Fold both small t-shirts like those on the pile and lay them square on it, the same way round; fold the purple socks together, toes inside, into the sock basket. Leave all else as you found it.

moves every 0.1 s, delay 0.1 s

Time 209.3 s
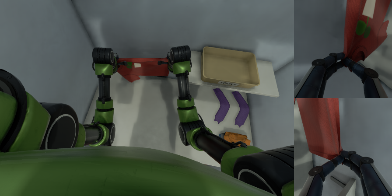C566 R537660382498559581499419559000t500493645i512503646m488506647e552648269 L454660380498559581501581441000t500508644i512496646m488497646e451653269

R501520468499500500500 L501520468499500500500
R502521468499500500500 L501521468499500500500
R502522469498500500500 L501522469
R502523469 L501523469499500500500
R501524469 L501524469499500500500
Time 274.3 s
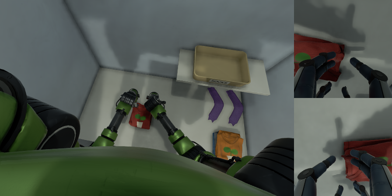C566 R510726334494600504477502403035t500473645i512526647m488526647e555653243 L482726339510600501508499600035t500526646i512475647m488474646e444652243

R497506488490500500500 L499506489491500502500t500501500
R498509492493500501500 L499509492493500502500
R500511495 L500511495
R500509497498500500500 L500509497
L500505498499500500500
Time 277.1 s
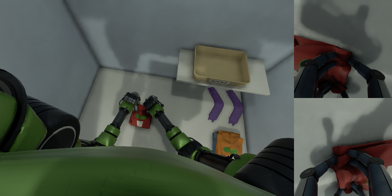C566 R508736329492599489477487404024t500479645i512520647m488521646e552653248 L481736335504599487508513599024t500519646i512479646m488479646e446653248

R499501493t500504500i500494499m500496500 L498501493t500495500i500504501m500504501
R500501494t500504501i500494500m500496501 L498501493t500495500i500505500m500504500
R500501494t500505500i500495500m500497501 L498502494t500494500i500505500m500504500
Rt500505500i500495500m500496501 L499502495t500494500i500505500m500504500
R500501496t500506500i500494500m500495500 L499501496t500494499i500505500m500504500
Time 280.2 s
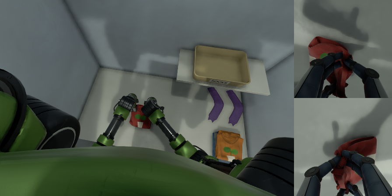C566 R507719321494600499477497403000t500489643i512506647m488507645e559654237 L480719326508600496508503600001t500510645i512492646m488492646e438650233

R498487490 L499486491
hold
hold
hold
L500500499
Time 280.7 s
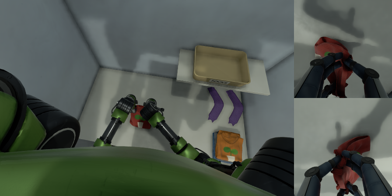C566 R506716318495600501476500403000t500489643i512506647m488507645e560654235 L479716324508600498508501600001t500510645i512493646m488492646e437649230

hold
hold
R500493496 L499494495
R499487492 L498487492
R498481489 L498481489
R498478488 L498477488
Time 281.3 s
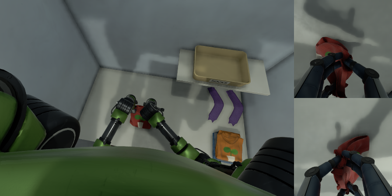C566 R506714317495600501476499403000t500489643i512506647m488507645e561654234 L479714323509600498508501600001t500510645i512493646m488492646e436648228

R498475488 L499474488
R499472489 L499472489
R500468491 L500468491
R501465493499499500500 L501465493499500500500
R503461495 L503461495
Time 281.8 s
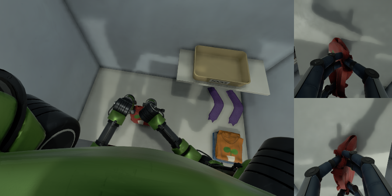C566 R506703313495600501476500403000t500489643i512505647m488507645e563654233 L478703319509600498508501600001t500510645i512493646m488492646e433646225

R505458496498500500500 L505458496498500501500
R507456497 L507457496
R509458497498500501500 L509458496498500501500
R512463496498500500500 L512463496498500500500
R515469496497501500500 L515469495497501500500
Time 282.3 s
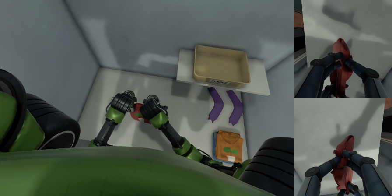C566 R507688312494600499476498403000t500489643i512505647m488507645e562654233 L480688317508600497508503600001t500510645i512493646m488492646e433647228

R521475495497502500500 L521475494
R528480494497503500500 L528480493497501500500
R537484493497504500500 L536483493497501500500
R543486492497504500500 L543485492497502499500
R547488491498504500500 L547488491
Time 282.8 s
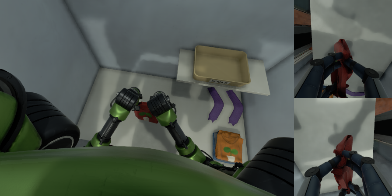C566 R518677310494600495473494404000t500489643i512505647m488507645e564653230 L491677315508599493509506599001t500510645i512493646m488492646e435651240

R549491491498504500500 L549490491498502499500
R547494491498505500500 L547494491498502499500
R544496491497505500500 L545496491497502499500
R542498491497505499500 L542498491497503499500
R540499492498506499500 L540499492
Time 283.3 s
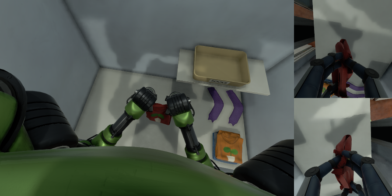C566 R537674306492599492467490406000t500489643i512505647m488507645e564652221 L509674312508599490512509599001t500510645i512492646m488492646e442653252

R538500492498506499500 L537499492498503499500
R536500493498506499500 L536499492498503499500
R534499493498505499500 L534499492498503499500
R532499493498505499500 L533499493498503499500
R530499493498505499500 L530500494498503499500
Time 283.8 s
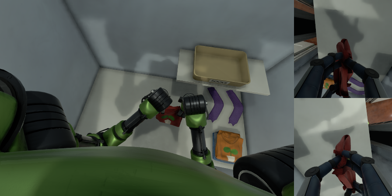C566 R552674304492599489460487409000t500489643i512505647m488507645e561651215 L525674309509599487516512598001t500510645i512492647m488492646e451654259

R528500494498505499500 L528500494
R525500494498504499500 L525500494499502499500
R521500495499504499500 L522499495499502499500
R514499496 L514499496
hold
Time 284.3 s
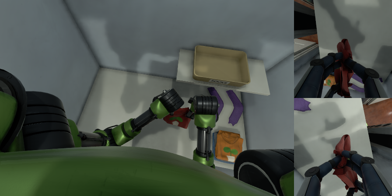C566 R562674302492599487454485412000t500489643i512505647m488507645e558651214 L535674307509598484519514597001t500510645i512492647m488492646e458653263

hold
R500499499
hold
hold
hold
hold
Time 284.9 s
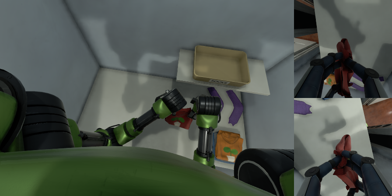C566 R564674301492599488454485413000t500489643i512505647m488507645e557651214 L537674306509598484520514597001t500510645i512492647m488492646e458653263

hold
L498500499
R498500499
hold
hold
hold
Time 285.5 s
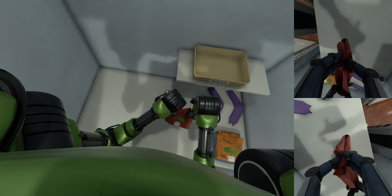C566 R563674301492599488454485413000t500489643i512505647m488507645e557651214 L536674306509598484520514597001t500510645i512492647m488492646e458653263

R500499499
hold
B499497500
B496490500
B491480500
B487469500
R504500496500500501500 B483459500
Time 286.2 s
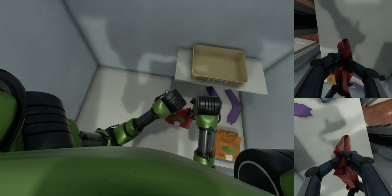C566 R565674300493599487454485413000t500489643i512505647m488507645e560651212 L537674305510598484520514597001t500510645i512492647m488492646e460653261

R504500496 B480451500
B477446500
B475441501
B474438501
B473436500
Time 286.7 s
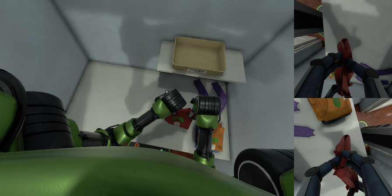C566 R564674301492599487454485413000t500489643i512505647m488507645e558651214 L536674306509598484520514597001t500510645i512492647m488492646e458653262

B473437500
B474439500
B476443500
B479449500
B482456500
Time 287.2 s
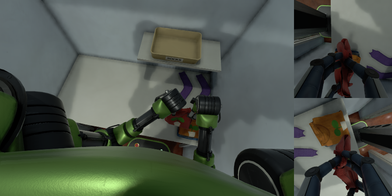C566 R563674302492599487454485413000t500489643i512505647m488507645e556651215 L536674307509598484520514597001t500510645i512492647m488492646e457653263

B485465500
B489474500
B493484500
hold
hold
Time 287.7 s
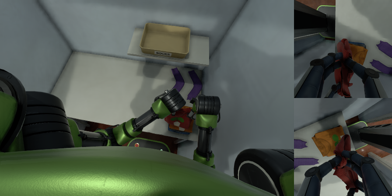C566 R562674302492599487454485413000t500489643i512505647m488507645e556651215 L535674307509598484520514597001t500510645i512492647m488492646e456653263

hold
hold
hold
L502499498
hold
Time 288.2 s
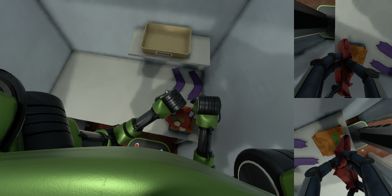C566 R564674301492599487454485413000t500489643i512505647m488507645e558651214 L536674306509598484520514597001t500510645i512492647m488492646e459653262

hold
hold
hold
hold
hold
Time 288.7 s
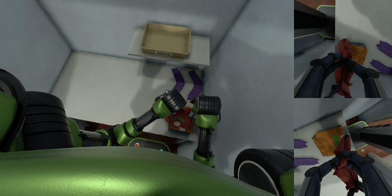C566 R564674301492599487454485413000t500489643i512505647m488507645e558651214 L536674306509598484520514597001t500510645i512492647m488492646e458653263

hold
hold
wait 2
R506500497 L506500497
R513500496500501500500 L513500494
R520501494500502500500 L520500492500501500500
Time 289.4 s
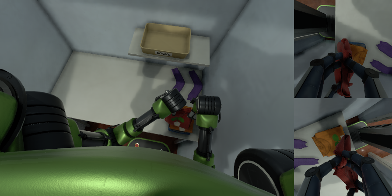C566 R564674301492599487454485413000t500489643i512505647m488507645e557651214 L537674306509598484520514597001t500510645i512492647m488492646e459653263

R524501494500502499500 L523501491
R524502494500503499500 L524503490
R522504494500503499500 L521504491500501499500
R517505495500503499500 L517505492
R512507496500502499500 L511507494
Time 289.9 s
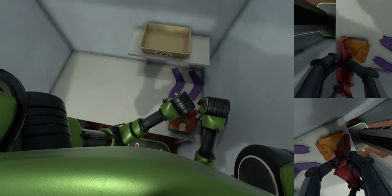C566 R573675299492599487451485414000t500489643i512505647m488507645e552650213 L546675303509598484521514597001t500510645i512492647m488492646e465652264

R506509497500502499500 L506510495
R502512498 L503513496
R500515498 L500515498
R499515499 L499515499
R499511499 L498511499
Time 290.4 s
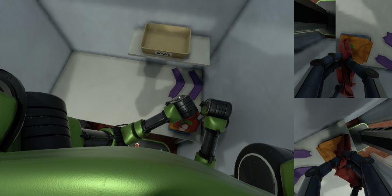C566 R576680298492599487449485415000t500489643i512505647m488507645e551650211 L549680302509598484521514597001t500510645i512492647m488492646e464652264

hold
hold
hold
L499499499501501500500
hold
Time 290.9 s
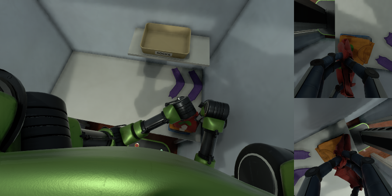C566 R576682298492599487449485415000t500489643i512505647m488507645e551650210 L549682302509598484521514597001t500510645i512492647m488492646e463653264

hold
hold
R499504500501500500500 L499504499
R498508500 L498509500
R498513501 L497514500501500499500
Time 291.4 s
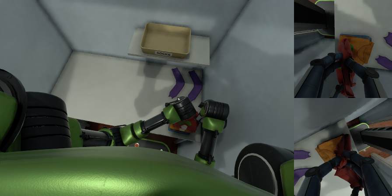C566 R576683299492599488449486415000t500489643i512505647m488507645e551649210 L549683301509598484522513597001t500510645i512492647m488492646e463653263

R497515502502500500500 L497516501
R498516505503500499500 L498517503502500499500
R499517507503500499500 L499517506503500499500
R501517510504500499500 L501517510504500500500
R502517512504500499500 L502518514504500499500
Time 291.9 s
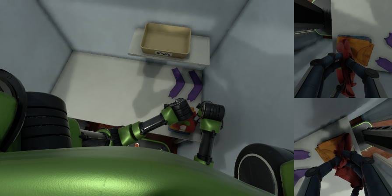C566 R576690301493599490449488415000t500489643i512505647m488507645e551649209 L548690304510599487522510597001t500510645i512492646m488492646e461653263

R503518514505500499500 L503517517505500499500
R503518516505500499500 L503518518505500499500
R502518517506500499500 L503518518506500499500
R502518517507500499500 L502518519507500499500
R502519516508500498500 L502518519508500498500
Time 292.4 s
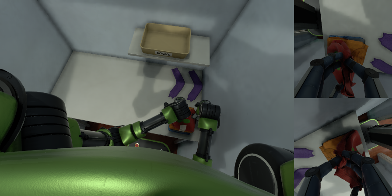C566 R577697308494600497449495414000t500489643i512505646m488507645e552650210 L550698311511599494522503597001t500510645i512493646m488492646e461653263

R503519516508501498500 L502518518508500498500
R502519515509501498500 L502519517508500498500
R502520515509500498500 L502520516509500498500
R502520513509500498500 L502520514509500498500
R502520512509500498500 L502520513509500498500
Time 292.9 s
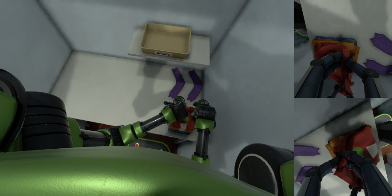C566 R578706314497600509449506414000t500489643i512505646m488507645e552650210 L551706319513599505522492597000t500510645i512493646m488492646e461653263

R501519510509500499500 L502519511509500498500
R501517509509500499500 L501517510508500498500
R501515506508500499500i500478488 L501515507508500498500
R500513505507500498500 L501514506507500498500
R500511503507500498500 L500512504507500499500
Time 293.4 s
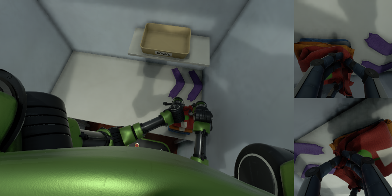C566 R579713319498598520449516415000t500489643i512505646m488506645e551649209 L552713323516597516522481596000t500510645i512493646m488492646e461653263

R499509503506500499500 L500510504506500499500
R500506501
hold
hold
R499499500
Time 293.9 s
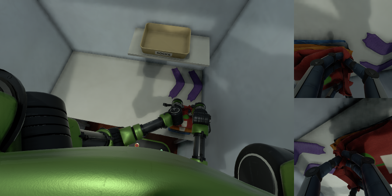C566 R579715319499597525449521416000t500489643i512505646m488506645e551649208 L552715324517596521521476595000t500510645i512493646m488493646e461653263

R499499500 L499500499
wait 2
R499495497498500500500 L498495497498500500500
R498489495496500500500 L498488495496500501500
R497482492493500501500 L497481491493500501500
R496477489490500502500 L496476488490500502500
R496473486488500502500 L496473486488500502500
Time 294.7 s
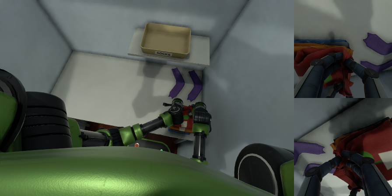C566 R579712318498598520449516415000t500489643i512505646m488506645e551649209 L552712323516597517522480596000t500510645i512493646m488493646e460653263

R495471484487500502500 L495471483487500503500
R495469481487500502500 L495468481487500503500
R495467479488500502500 L495467478488500503500
R495466477488500502500 L495466476488500502500
R495466476489500502500 L495467474489501502500
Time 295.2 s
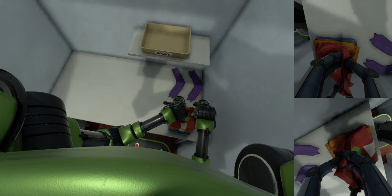C566 R577700311496600503449500414000t500490643i512505646m488506645e552649210 L550700315512599500522498598000t500509644i512493646m488492646e461653263

R494468475489500502500 L494469473489501502500
R494470474490500502500 L494471472490500502500
R495474474491500502500 L494474472491500502500
R495477475492500502500 L494477473492500502500
R495480477492500501500 L495480476493500502500
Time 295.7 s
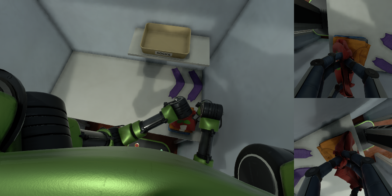C566 R575688301493599490449487415000t500490643i512505647m488506645e552649209 L548688304510599486522511597000t500509644i512493646m488492646e461653263

R495483479493500501500 L495484478494500501500
R496489485t500522488 L497489484495500501500
R498494491
L499497496
hold
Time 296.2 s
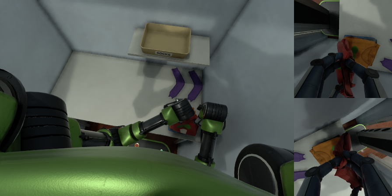C566 R574683294492598483449481416000t500490642i512505647m488507645e551649208 L547683297509597479522519596000t500509644i512493646m488492646e462653263

hold
hold
hold
hold
R499503499 L499504498
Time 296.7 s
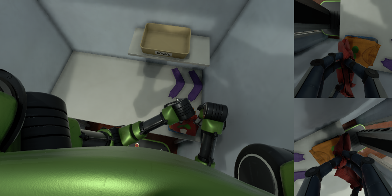C566 R574683294492598483449481416000t500490642i512505647m488507645e551649208 L547683297508597479522519596000t500509644i512493646m488492646e462653263

R499508498 L499509498501500500500
R499513498501500500500 L498514498502500500500
R499516499502500500500 L498516498502500499500
R500517501503500500500 L499517501503500499500
R500517504504500499500 L500517505504500499500
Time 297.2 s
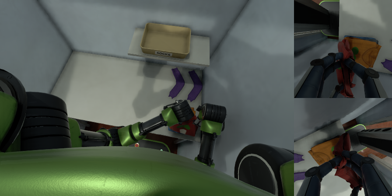C566 R574687294492598484449482416000t500490642i512505647m488507645e551648206 L546687297509598480522517596000t500509644i512493646m488492646e460653262

R501518509505500499500 L502518510505500499500
R502518514506500499500 L503518515505500499500
R502519517506501499500 L503519517506500499500
R503518518507501499500 L503518519506500498500
R503518518507500498500 L502518520507500498500
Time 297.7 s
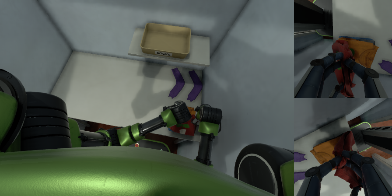C566 R575695299492599490449488415000t500490642i512505647m488506645e551648206 L548695302510599487522511597000t500509644i512493646m488492646e459653262

R503518518507500498500 L502518520507500498500
R503518518508500498500 L502517520508500498500
R502518517508500498500 L503517519508500499500
R502518516509500498500 L503518517508500498500
R502518514509500498500 L503518516509500498500
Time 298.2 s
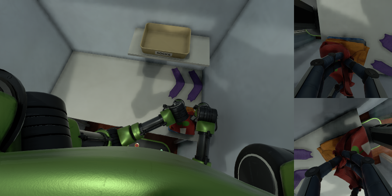C566 R576702307495600500449498414000t500490643i512505647m488506645e551649207 L549702311512599497522501598000t500509644i512493646m488493646e459653262

R502518513510500498500 L502519515510500498500
R502518511510500498500 L502518513510500498500
R501518511509500498500 L501518512509500498500
R501516510509500499500 L501516510509500498500
R501515509508500499500 L501515509508500498500
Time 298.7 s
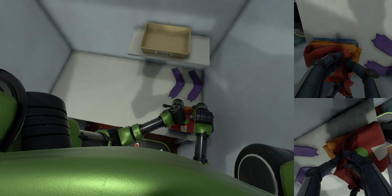C566 R577710312498599513449510414000t500490643i512505646m488506645e551648206 L550710317514599509522488597000t500509644i512493646m488493646e459653262

R501513507508500499500 L501514508508501498500
R501511506507500499500 L501512507507501499500
R500509504506500499500 L500510505506500499500
R500506503 L500506503504500499500
hold
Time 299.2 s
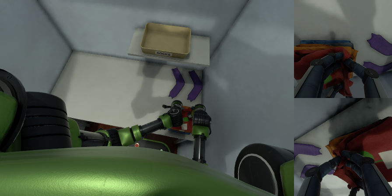C566 R578715315498598522449518416000t500490643i512505646m488506645e551648206 L551715320516597518522478595000t500509644i512493646m488493646e459653262

hold
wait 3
L500500500
R501500500501500499500 L501500500501500500500
R502501501502500499500 L502501501502500500500
R504501502503500499500 L504501502503500500500
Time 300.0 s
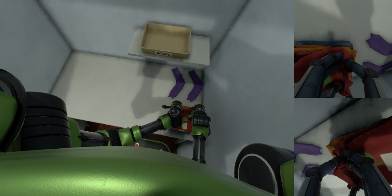C566 R578716316499597523449520416000t500490643i512505646m488506645e551648206 L551716321516597520522477595000t500509644i512493646m488493646e459653262

R505501503503500499500 L505501503503500499500
R505501503504501499500 L505501504503500499500
R505501503504501499500 L505501504504500499500
R504501502504500499500 L504501504
R503501502 L503501503503500499500
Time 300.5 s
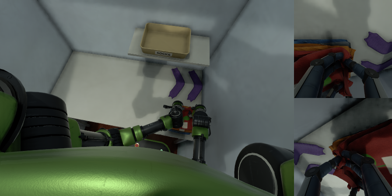C566 R580716317500596528449524417000t500490643i512505646m488506645e550648206 L553716323517596524521473594000t500509644i512493646m488493646e461653263

R501500501502500500500
L500500500
hold
hold
R501499500t500519490i500482490m500485492 L499498501t500478487i500517491m500517491
R502498501t500502498i500501497m500503498 L499497502t500497496i500499497m500499497
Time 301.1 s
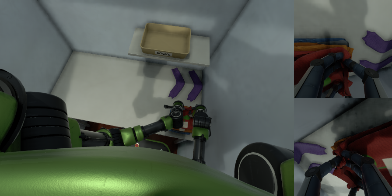C566 R581717318500595530449526418000t500490643i512505646m488506645e549648206 L554717323518595526521471593000t500509644i512493646m488493646e461653263

R502498503t500481502i500522500m500522501 L500497503t500520501i500478501m500479501
R502498503t500474503i500524501m500525502 L500498504t500528502i500472501m500475501
R502498503t500472503i500531501m500529502 L501498504t500529502i500472501m500472501
R502498503t500486501i500518500m500516501 L500498504t500515501i500485500m500484500
R501498503i500509500m500507500 L500498504t500505500m500493500
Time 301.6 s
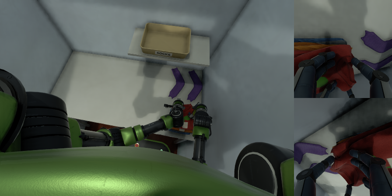C566 R582716319500595530449526418051t500464646i512531647m488533647e549648207 L554716325518595526521471593052t500536646i512466647m488467647e462653263

R501498503t500501500 L500498504i500499500m500499500
R501498503 L500498504t500499500
R502498504 L501498503
R502498504 L501498503
R502498504 L501498504
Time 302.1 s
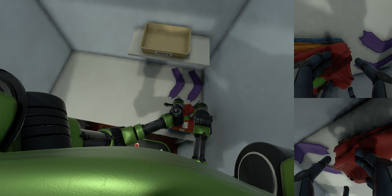C566 R583715321500595530449526418056t500463646i512536647m488536647e549649209 L555715327518595526521471593057t500537646i512464647m488464647e463653264

R501498503 L500498504
R501498503 L500498504
R501498503 L500498504
R502498503 L500498504
R502498503 L500498504
